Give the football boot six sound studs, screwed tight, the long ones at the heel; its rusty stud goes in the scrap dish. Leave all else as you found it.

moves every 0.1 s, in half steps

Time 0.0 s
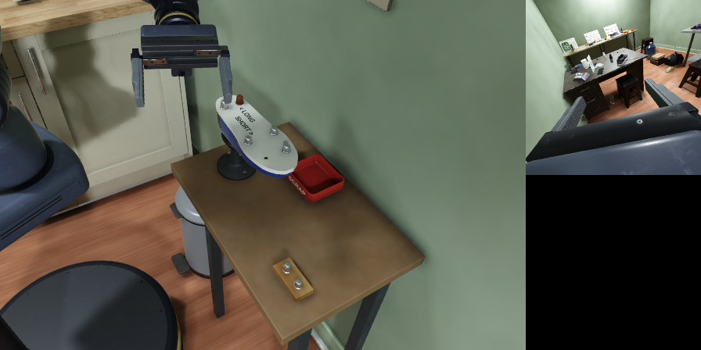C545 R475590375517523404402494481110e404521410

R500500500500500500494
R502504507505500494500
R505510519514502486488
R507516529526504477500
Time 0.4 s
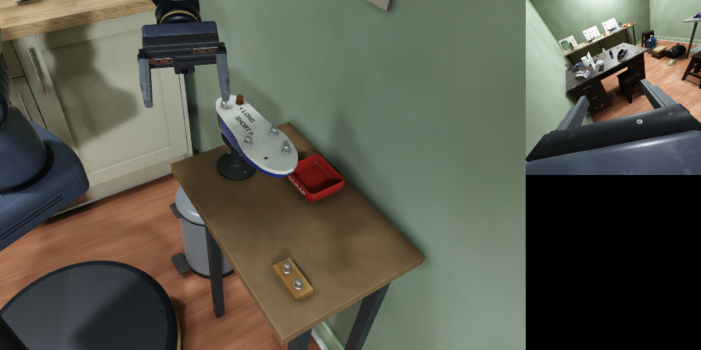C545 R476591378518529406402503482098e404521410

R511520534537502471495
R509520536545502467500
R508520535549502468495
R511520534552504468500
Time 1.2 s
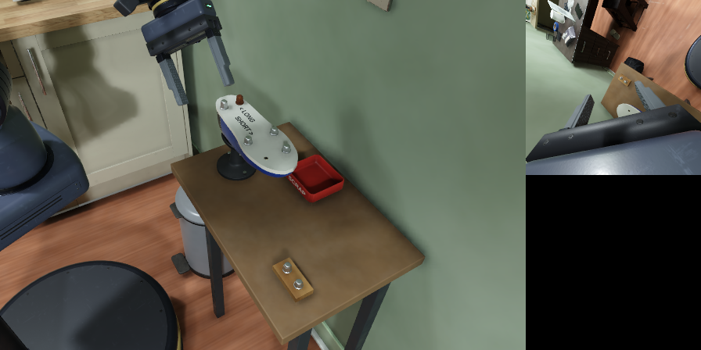C545 R480600393538575446416552513078e387518404

R509514533557510472495
R511512534558514470500
R511512537561518470493
R511512540564520472500
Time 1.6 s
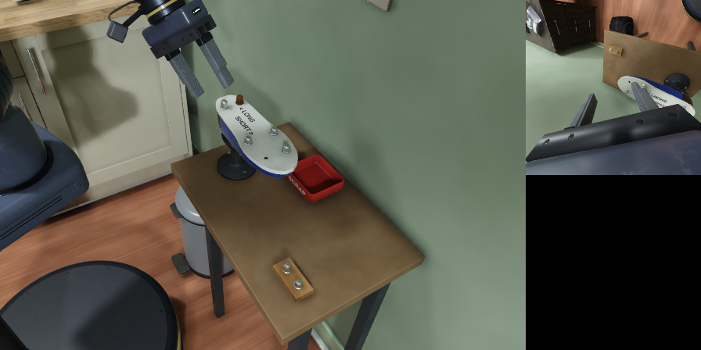C545 R482603401551583476431556547066e379518402

R513512541567524475491
R515512545570534477500
R514516550571544483490
R514520553570552490500
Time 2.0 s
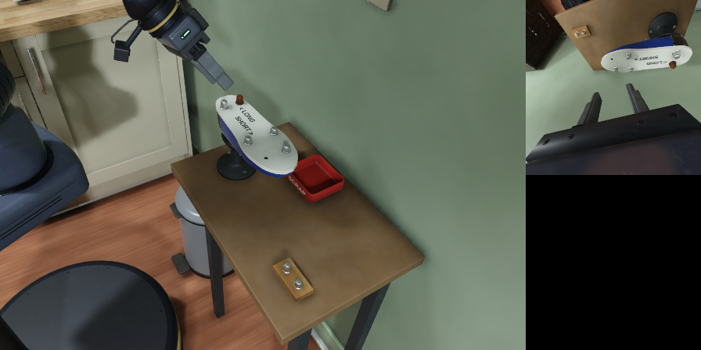C545 R485606411561579503458528586047e377518402

R513520554567558500488
R511522556565562506500
R513522554562564507488
R513526554558566511500
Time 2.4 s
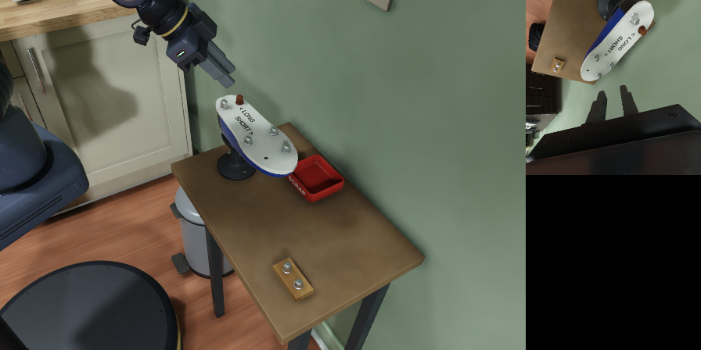C545 R488611423561579511505482598026e383518403

R510528554554566519500
R509528552545566524500
R508528548533568532500
R506528541522564536500
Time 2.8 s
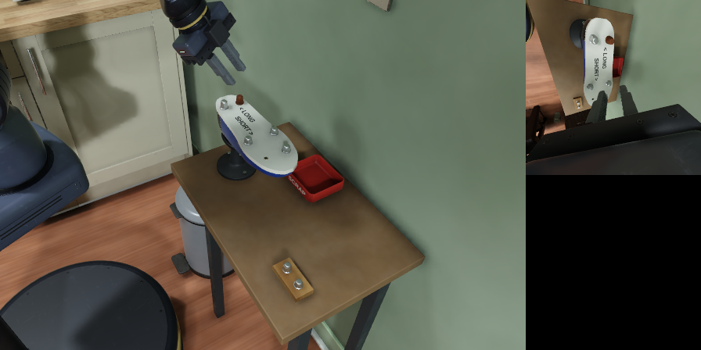C545 R489616433551586508550463578026e393519406

R502530538517564540500
R500532538511562543500
R501534540509560543500
R501536540507556539500
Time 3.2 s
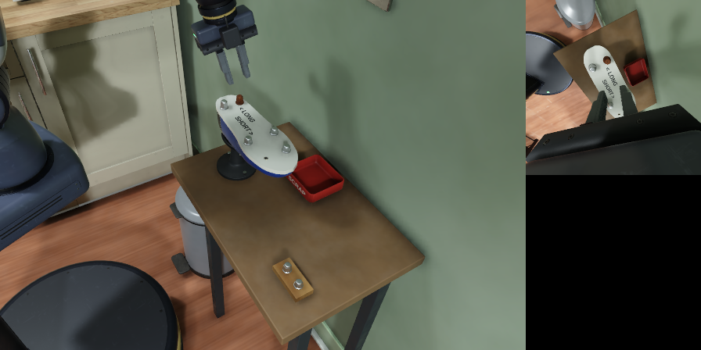C545 R490624443519598497592483537026e409523414

R501538537508552535500
R499538530507544526500
R499542523509536518500
R499538514508526509500
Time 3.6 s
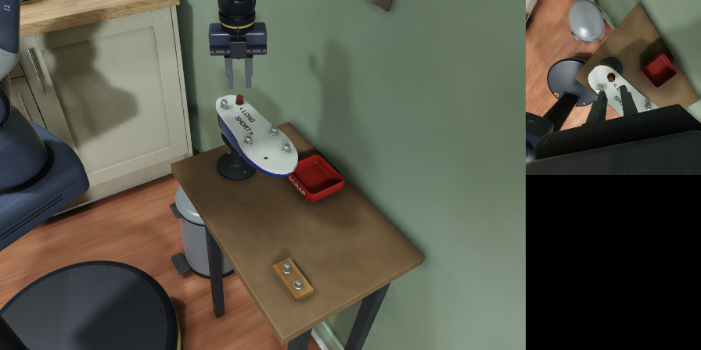C545 R490633449500600499600500506026e422530420

R499530504
R498518499
R498508499
hold
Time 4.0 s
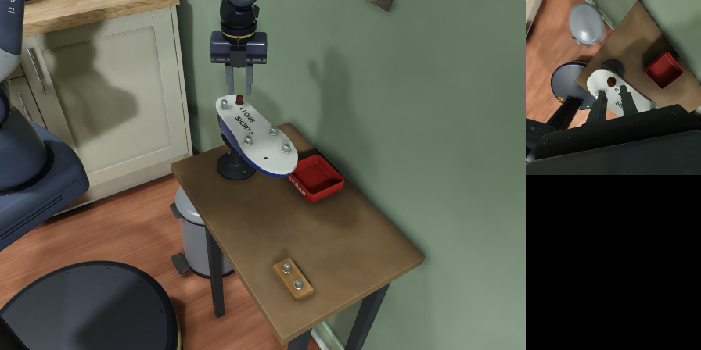C545 R490637449500600500600500503026e425532421

hold
hold
hold
R498498499
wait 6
R498502506
R498508512500498500500
R498514512
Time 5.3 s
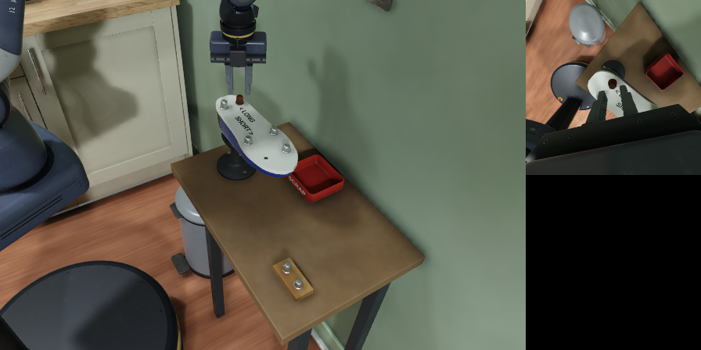C545 R489637450500600500600500503026e425532422

R498518506
R499520502
R500520500
R498516499
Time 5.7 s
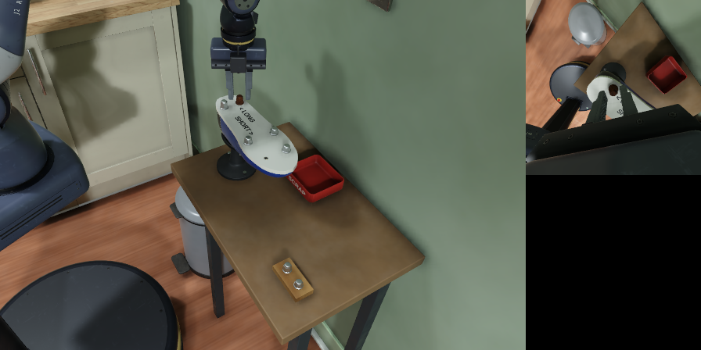C545 R489642452500600500600500504026e427534423

R498510499
R498504499
hold
hold
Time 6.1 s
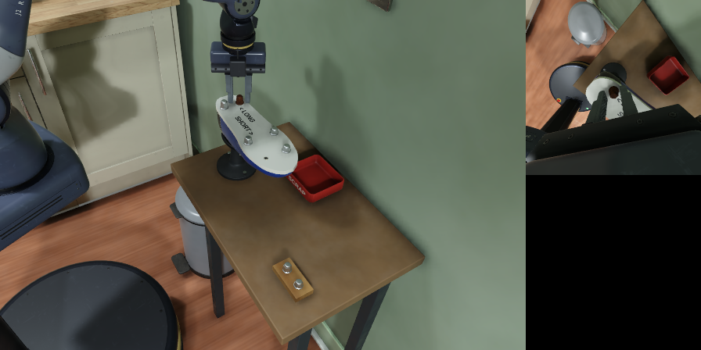C545 R489643452500600500600500504026e428534423

R500498500500498500474
hold
hold
hold
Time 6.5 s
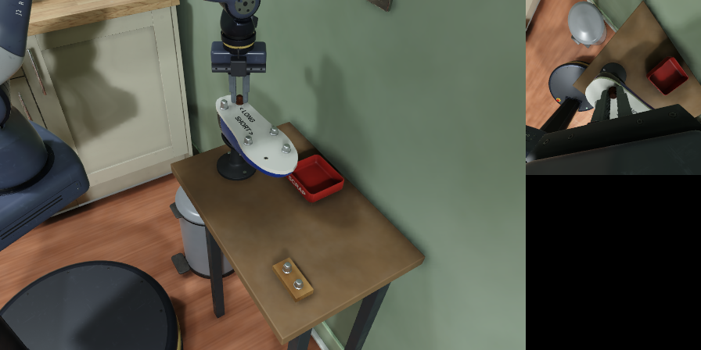C545 R489643452500600500600500505014e428534423

hold
hold
R498500499502492501500
R498500499500478500500
R498500499500458500500
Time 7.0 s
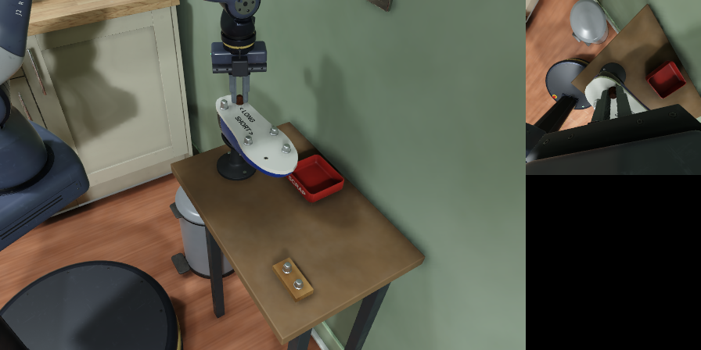C545 R489643452500600500599500516014e428534423

R498500499500440500500
R498500499500420500500
R498500499500406500500
R498500499500398500500
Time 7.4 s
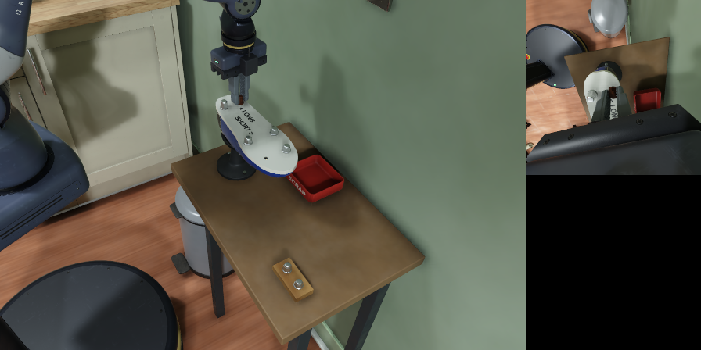C545 R490643452500600500571500570014e428534423

R497500497500398500500
R497500497500396500500
R497500497498396499500
R497500497498398499500
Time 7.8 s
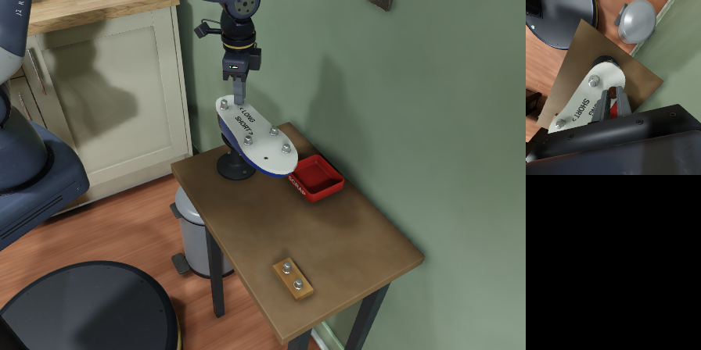C545 R490643452500600500501500600014e428534423

R497500497499398502500
R497500497499400502500
R497500497498398499500
R497500497498398499500
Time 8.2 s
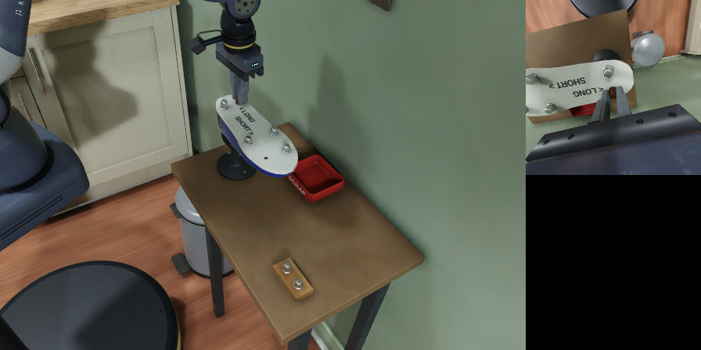C545 R490643452500600501439500579014e428534423

R497500497497398500500
R497500497497400500500
R497500497500396500500
R497500497500396500500
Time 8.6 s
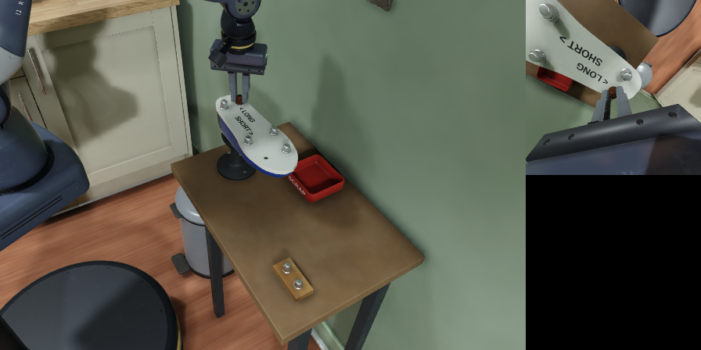C545 R489643452499600501400499504014e428534423

R497500497498400499500
R497500497498400499500
R498500496498398499500
R498500496498400499500
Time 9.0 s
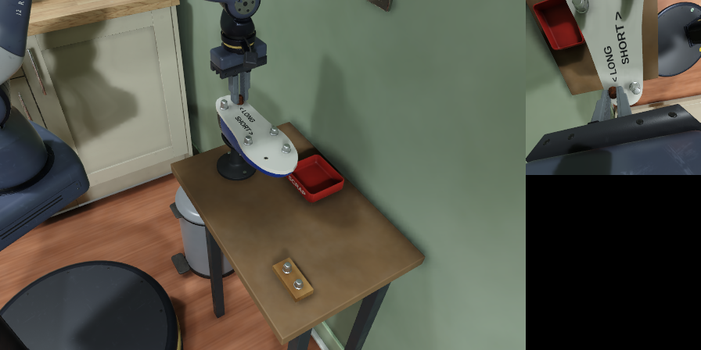C545 R489643452500600500425500433014e428534423

R498500496498398499500
R498500496500398500500
R498500499500404500500
R498500499498442499500
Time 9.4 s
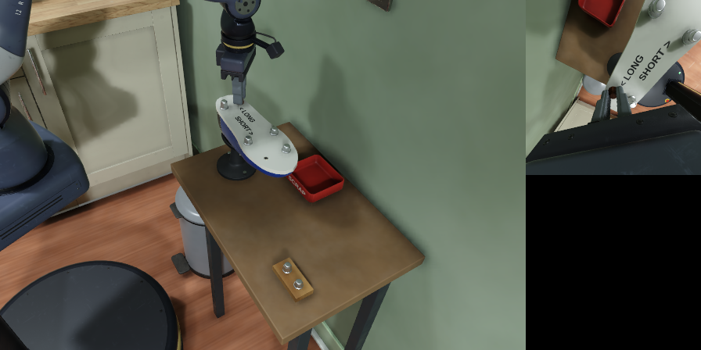C545 R489643452499600500486500401014e428534423

R498500499498478499500
hold
hold
R500500497500500500510
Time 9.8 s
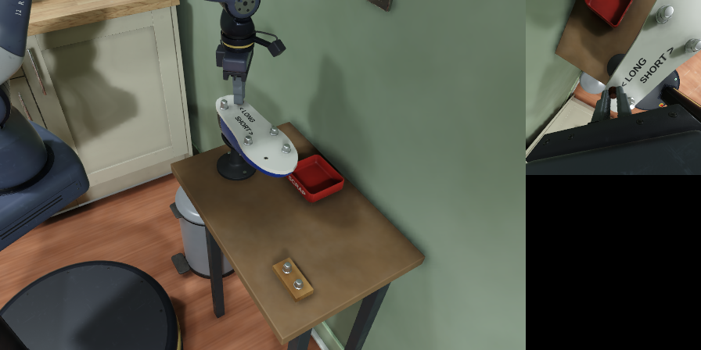C545 R489643452500600500490500400014e428534423

R500500497500500500509
hold
R498500499
R498500499500508500500
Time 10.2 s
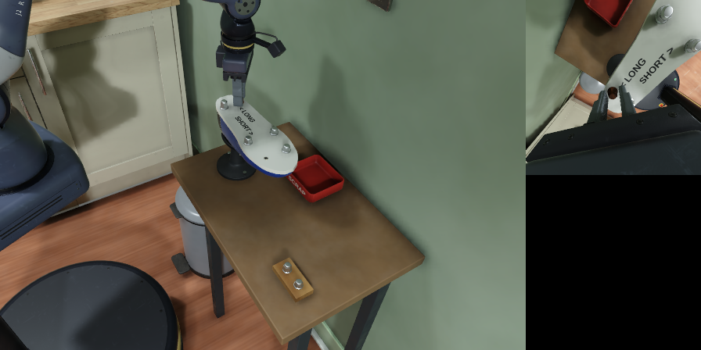C545 R489644452499600500489500401023e428534423

R500498500500546500500
R500498500500584500500
R498500499501602498500
R498500499501608498500
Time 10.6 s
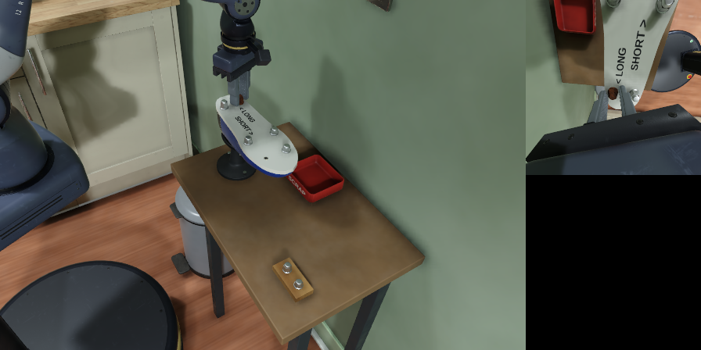C545 R489644452500600500442500418023e428534423

R498498499502610501500
R500498500502606501500
R500498500500604500500
R498498499500606500500
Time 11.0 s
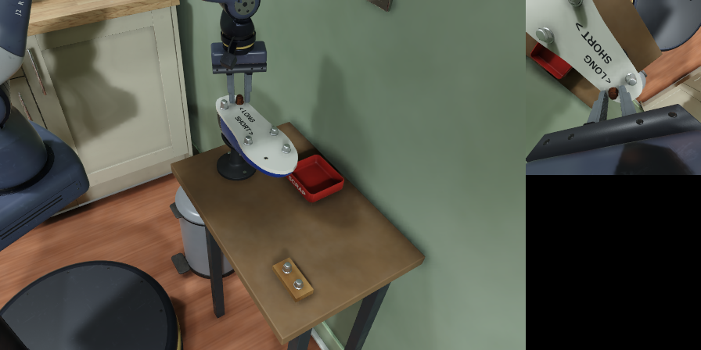C545 R489643452500600500400500496023e428534423

R498500499500606500500
R498500499502606501500
R500498500502608501500
R500498500500608500500
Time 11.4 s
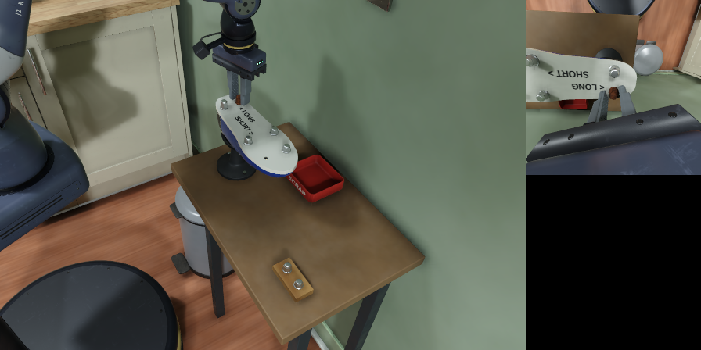C545 R489643452500600500428500570023e428534423

R498500499500604500500
R498500499500608500500
R498498499502606501500
R500498500502608501500
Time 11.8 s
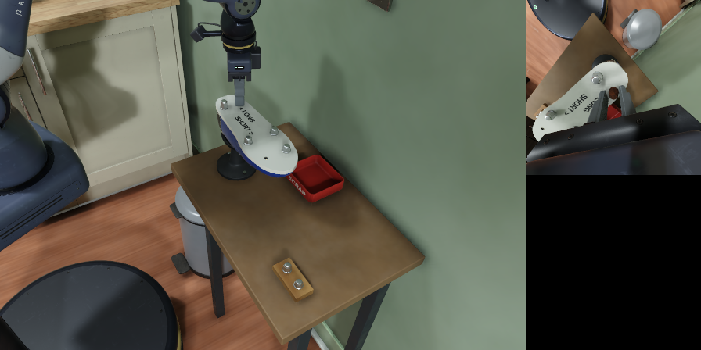C545 R489643452499600500500500600023e428534423

R500500500500606500500
R498500499500606500500
R498500499500608500500
R498498499501608498500
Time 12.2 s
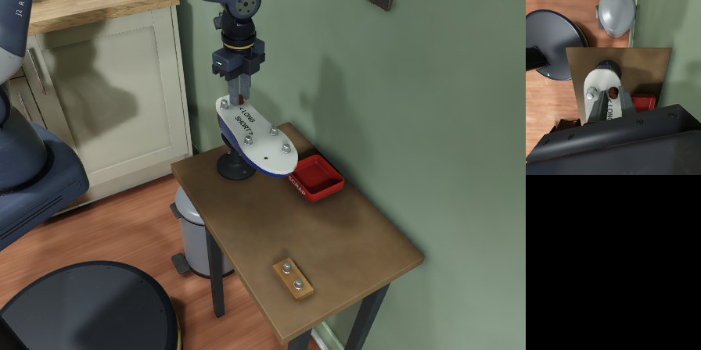C545 R489644452499600500572501569023e428534423

R500498500501606498500
R498498499500608500500
R498500499502608501500
R500500500502606501500
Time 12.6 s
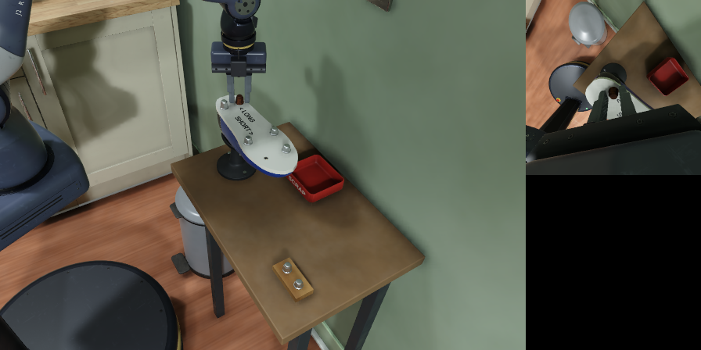C545 R489643452500600500600500505023e428534423

R500498500500606500500
R498498499500598500500
R498500499500560500500
R498500499500522500500
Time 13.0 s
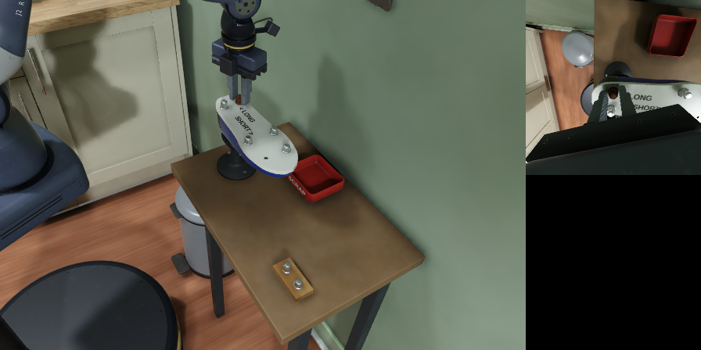C545 R489644452499600500581500442023e428534423

hold
R498498499
R500498500500500500477
hold
hold
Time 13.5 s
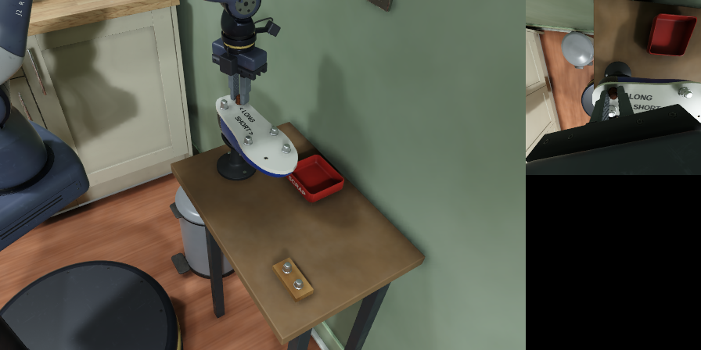C545 R490643452499600500581500441015e428534423

hold
R498500499500492500500
R498500499500456500500
R498500499500416500500
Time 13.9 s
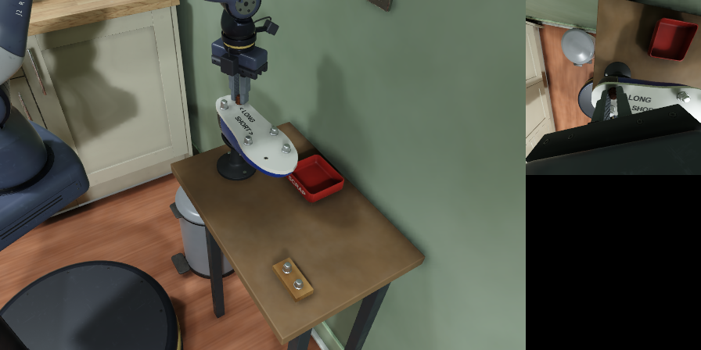C545 R490643452499600500585501447014e428534423

R498500499500398500500
R498500499500392500500
R500498497501394498500
R500498497501392498500
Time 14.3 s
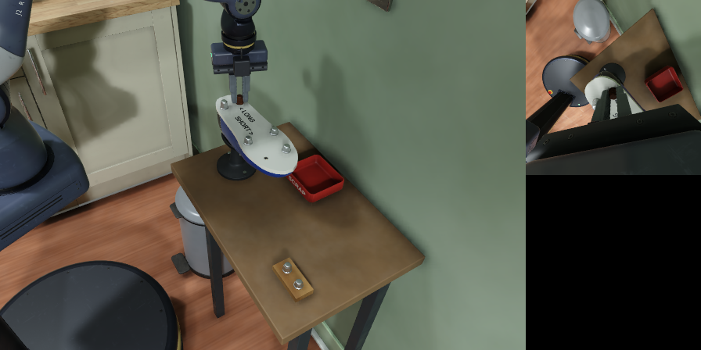C545 R489643452499600500595500530014e428534423

R500498497498394499500
R500498497498392499500
R500498497500394500500
R500498497498392499500
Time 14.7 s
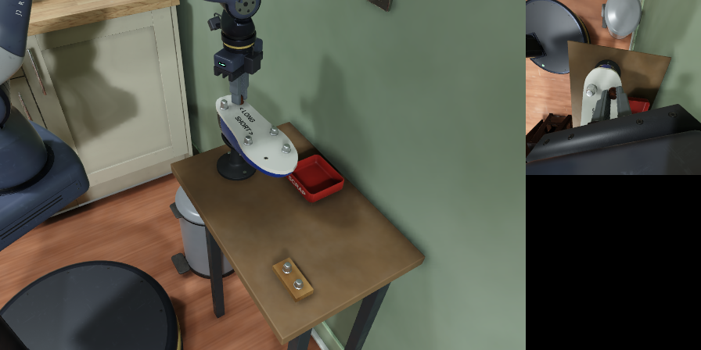C545 R489643452499600500545500589014e428534423

R500498497500392497500
R501498498501394498500
R500498500498394499500
R500498500498394499500
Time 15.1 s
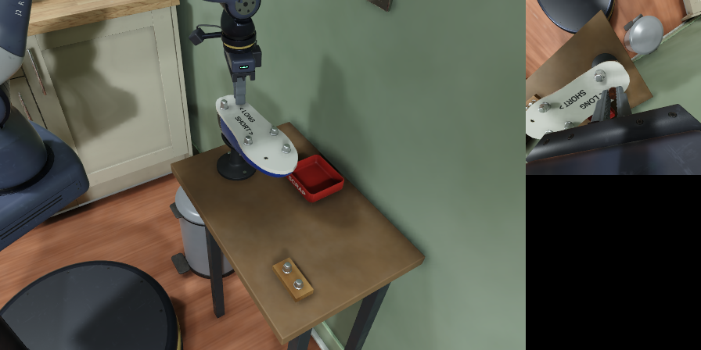C545 R489643452500600500466500594014e428534423

R500498500500392500500
R500498500500394500500
R500498500500392497500
R500498500501394498500
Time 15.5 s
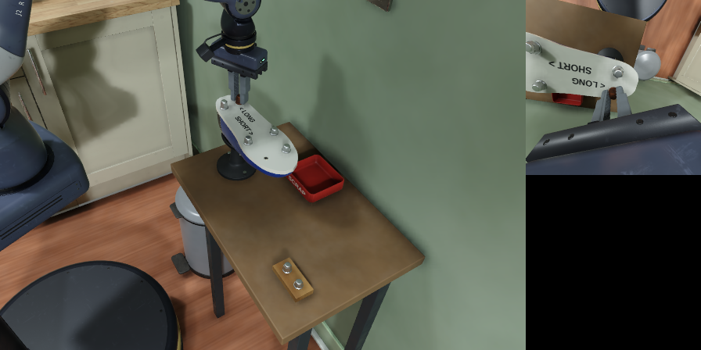C545 R489643452500600500409500541014e428534423

R500498500500392500500
R500498500498392499500
R500498500500394497500
R498498499501392498500
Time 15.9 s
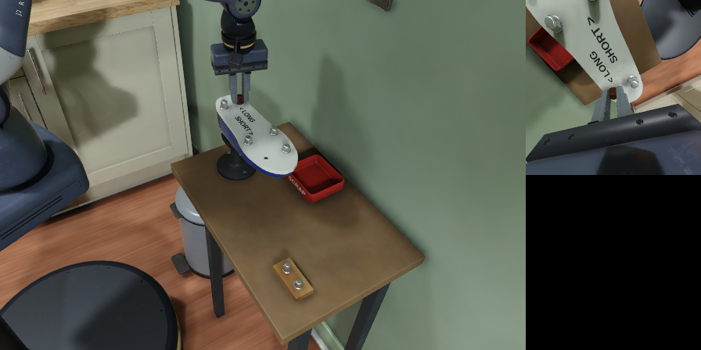C545 R489643452500600500408500462014e428534423

R498498499500394500500
R498498499498392499500
R498498499500394500500
R498498499500400500500
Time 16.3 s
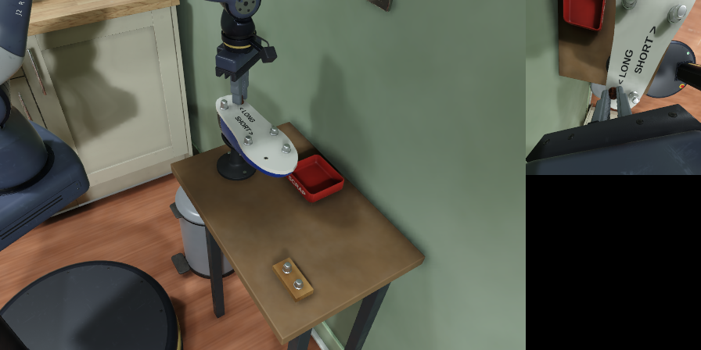C545 R490643452499600500464500407014e428534423

R498498499501440498500
R498498499501478498500
R498498499500496500500
hold
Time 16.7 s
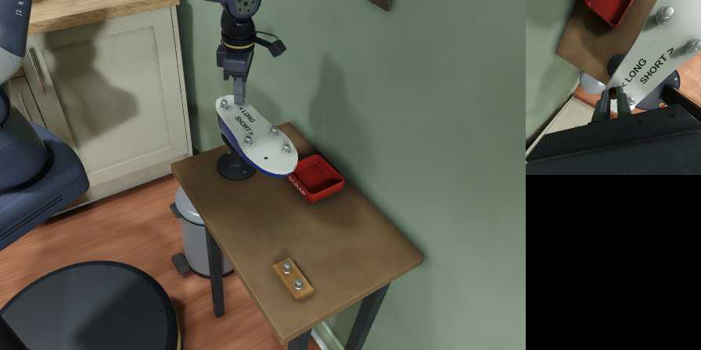C545 R490643452500600500490500400014e428534423

R498498499500500500510
R498498499500500500509
hold
hold
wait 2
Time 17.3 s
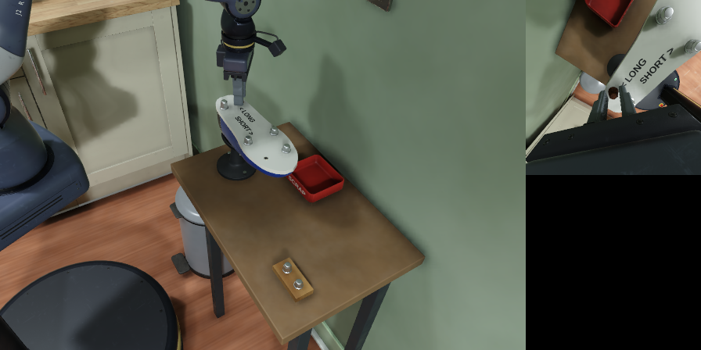C545 R489643452499600500490500400023e428534423

R498500499500508500500
R498500499500546500500
R498498499500584500500
R500498500500602500500
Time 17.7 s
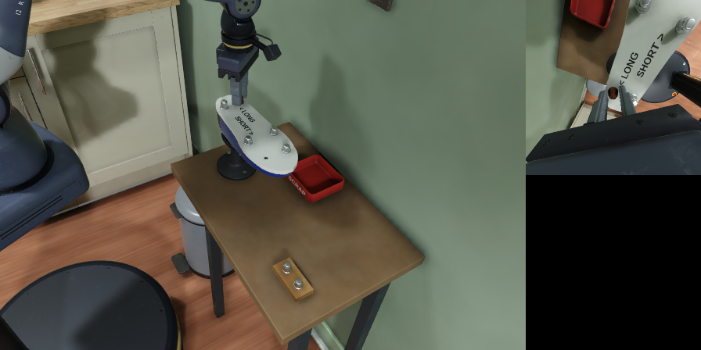C545 R489643452499600500459500409023e428534423

R500498500500606500500
R498500499500608500500
R498500499501608498500
R498498499501606498500
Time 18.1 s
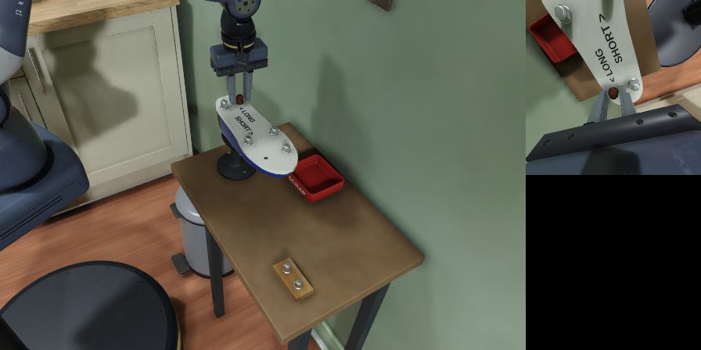C545 R489643452500600500405500467023e428534423

R498498499502606501500
R498498499502606501500
R500500500500606500500
R500500500500606500500
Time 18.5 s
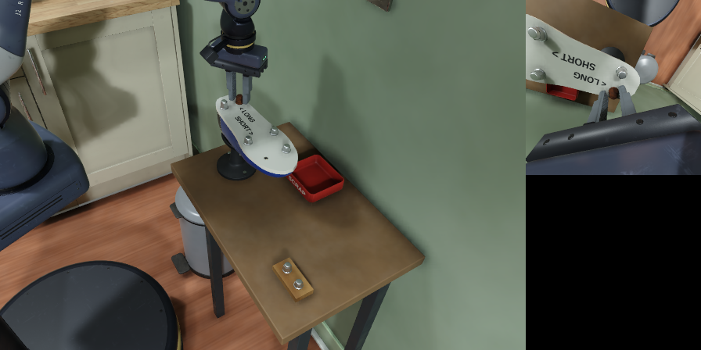C545 R489643452500600500411500546023e428534423

R498498499502606501500
R498498499502608501500
R498500499500606500500
R500500500500606500500
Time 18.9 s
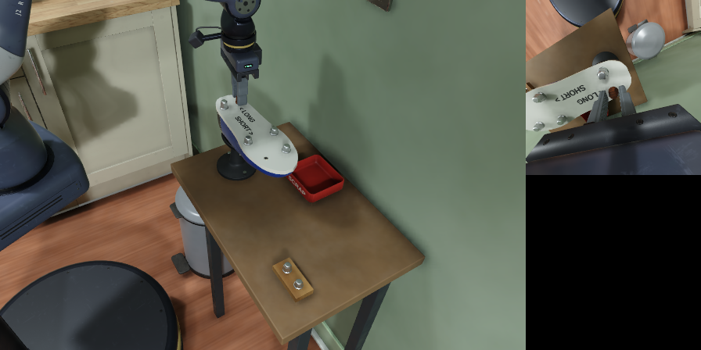C545 R489643452500600500471500596023e428534423

R498498499500606500500
R498498499500608500500
R498500499503608500500
R500500500503608500500
